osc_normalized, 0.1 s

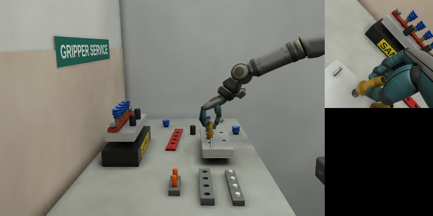R 557 -79 123, 3 4 -100, 100 0 3, 11, tips 12 26 104, 20 49 106, 5 49 105. Base. Camera 626 1023 413, 9 -98 -20, -100 -9 -3

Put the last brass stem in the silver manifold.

[0.000, -0.001, -0.013, -0.027, -0.004, 0.000, 1.00, 0.000, 0.000, 0.000, 0.000, 0.000, 0.000, 0.000, 0.000, 0.000, 0.000, 0.000, 0.000]
